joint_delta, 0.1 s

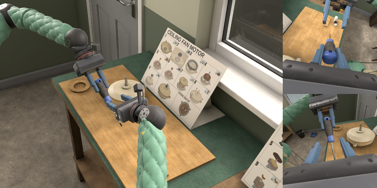R joints 69 56 -57 118 -41 51 -51, 643 -90 216, -14 96 -24, 99 14 1, 55. L joints 108 50 -92 124 -67 46 -10, 628 12 219, 11 -73 -67, -99 -15 0, 32. Torso joints 457. Base. Camera 259 -941 936, 40 70 -60, 87 -50 0

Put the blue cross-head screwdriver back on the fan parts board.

R502494496502493493506500 L500500500500500499500491 B500500500
